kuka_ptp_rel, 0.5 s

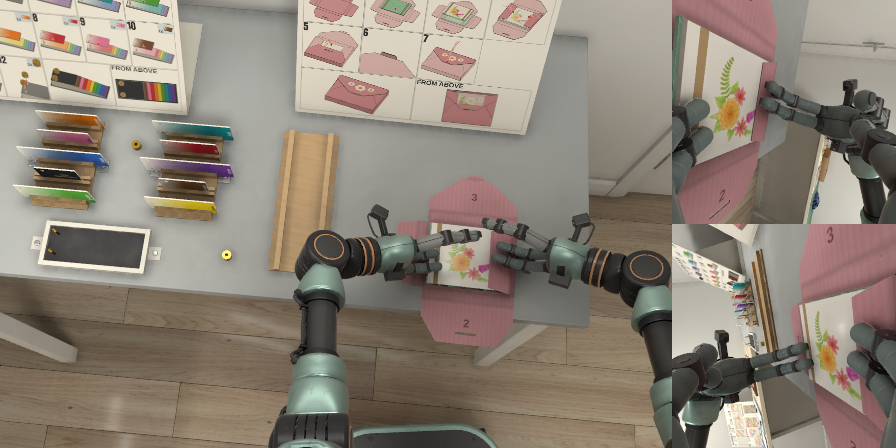R joints 2 7 66 84 -61 75, 489 -98 76, 41 84 -36, -16 -33 -93, 99, tips 0 -60 145, 12 57 147, -12 57 147. L joints 11 -5 58 67 -71 74, 476 -21 79, 15 -91 -39, 6 -39 92, 105, tips 0 60 145, 12 -62 146, -12 -63 146. Torso joints 876. Base. Camera 141 188 1308, 30 -2 -95, -4 -100 0

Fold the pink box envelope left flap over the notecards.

R: GRIP(103.4)
R: SET_middle({middle_x 0.0, middle_y 2.0, middle_z -0.6})
L: PTP_REL {A1 4.65, A2 4.16, A3 0.58, A4 -6.37, A5 -3.42, A6 6.28}
L: GRIP(101.8)
L: SET_index({index_x 0.0, index_y 5.5, index_z 1.3})
L: SET_middle({middle_x 0.0, middle_y 5.7, middle_z 1.5})
